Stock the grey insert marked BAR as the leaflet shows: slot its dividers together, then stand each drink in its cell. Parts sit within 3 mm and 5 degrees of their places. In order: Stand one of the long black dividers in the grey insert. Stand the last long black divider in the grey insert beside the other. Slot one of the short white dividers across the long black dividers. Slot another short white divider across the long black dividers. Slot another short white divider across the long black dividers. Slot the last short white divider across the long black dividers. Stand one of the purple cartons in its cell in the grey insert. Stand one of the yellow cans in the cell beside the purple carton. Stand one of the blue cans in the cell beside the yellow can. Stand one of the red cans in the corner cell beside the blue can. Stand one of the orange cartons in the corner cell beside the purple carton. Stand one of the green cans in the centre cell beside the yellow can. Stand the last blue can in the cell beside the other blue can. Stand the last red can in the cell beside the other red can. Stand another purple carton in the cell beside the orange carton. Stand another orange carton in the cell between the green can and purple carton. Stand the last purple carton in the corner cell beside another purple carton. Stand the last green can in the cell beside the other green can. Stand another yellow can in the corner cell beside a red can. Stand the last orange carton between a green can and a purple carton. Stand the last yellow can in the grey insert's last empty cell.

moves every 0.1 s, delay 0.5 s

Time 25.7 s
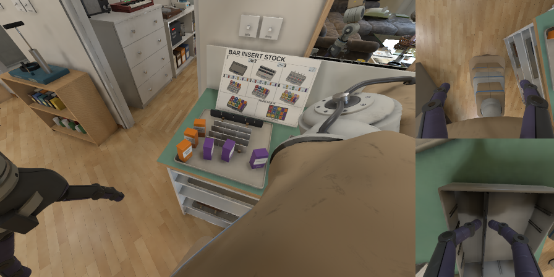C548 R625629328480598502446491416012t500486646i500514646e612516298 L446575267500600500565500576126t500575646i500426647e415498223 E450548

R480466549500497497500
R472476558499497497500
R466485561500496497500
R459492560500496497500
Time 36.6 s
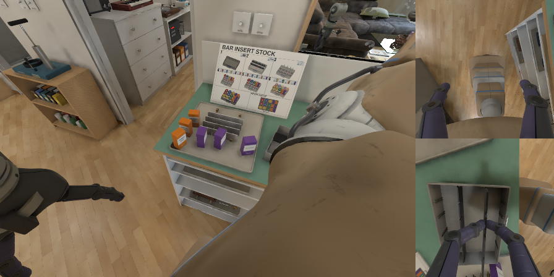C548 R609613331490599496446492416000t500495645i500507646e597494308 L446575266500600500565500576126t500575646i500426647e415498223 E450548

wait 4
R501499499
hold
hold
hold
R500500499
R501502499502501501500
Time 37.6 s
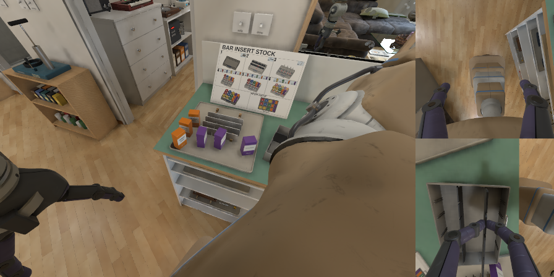C548 R609613331490599497446492416000t500495645i500507646e597494308 L446575267500600500565500576126t500575646i500426647e415498223 E450548

R502503499503501501500
R501504498503501501500
R500504498
R500504498
R500504499
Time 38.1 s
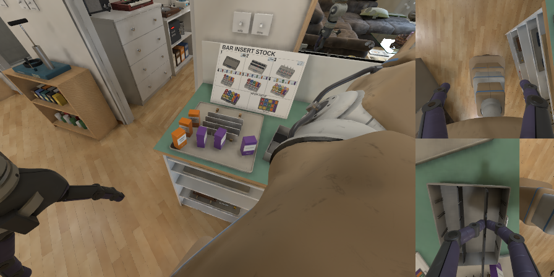C548 R610614331490599497446492417000t500495645i500507646e598495308 L446575267500600500565500576126t500575646i500426647e415498223 E450548

R500504499
R500504499
R500504499
R500504499
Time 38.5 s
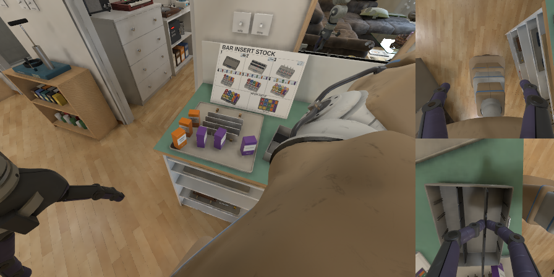C548 R610616331489599500445494417000t500495645i500507646e599497307 L446575267500600500565500576126t500575646i500426647e415498223 E450548

R501503498500500499500
R501503498
R500502499499500499500
R500502499
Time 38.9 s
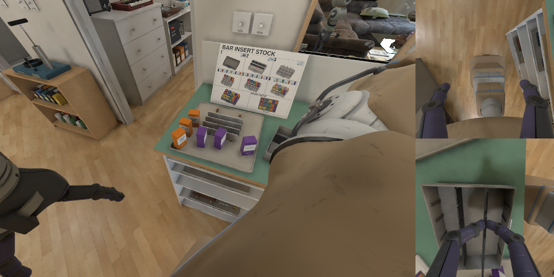C548 R610619331489599500445494417000t500495645i500507646e600499308 L446575267500600500565500576126t500575646i500426647e415498223 E450548

R500502499
R500501498
R500501498
R500502499
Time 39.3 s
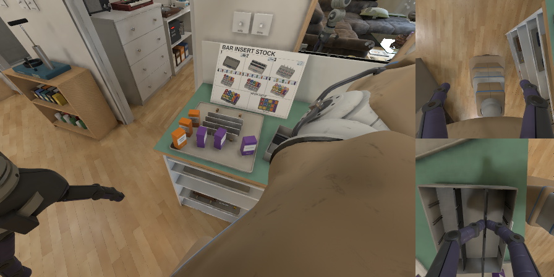C548 R610621331490599499445494417000t500495645i500507646e601500310 L446575267500600500565500576126t500575646i500426647e415498223 E450548

R501502499
hold
hold
hold
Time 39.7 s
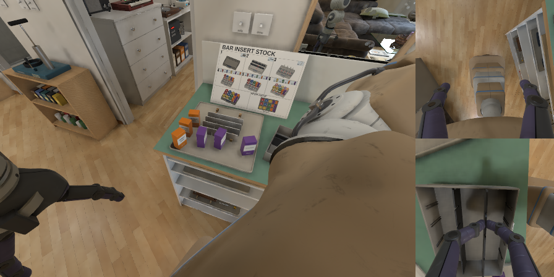C548 R610622331490600499445494417000t500495645i500507646e601501310 L446575266500600500565500576126t500575646i500426647e415498223 E450548

R500504498500500499500
R500509499
R500510499
R500510498
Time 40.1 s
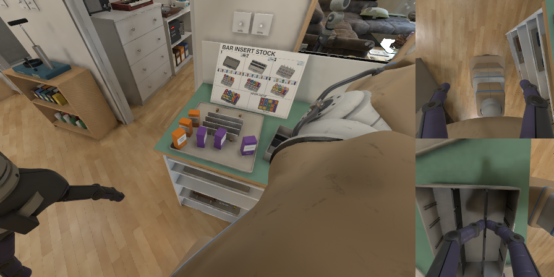C548 R610623331490599499445493417000t500495645i500507646e601502311 L446575266500600500565500576126t500575646i500426647e415498223 E450548

R500509499
R500506499
hold
hold
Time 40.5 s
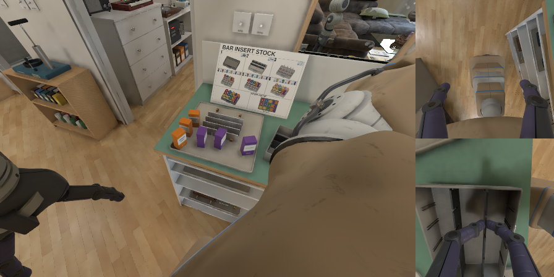C548 R610626331491600498445494417000t500495645i500507646e602504312 L447575266500600500565500576126t500575646i500426647e415498223 E450548

hold
R500499499
Rt500526484i500459468
hold
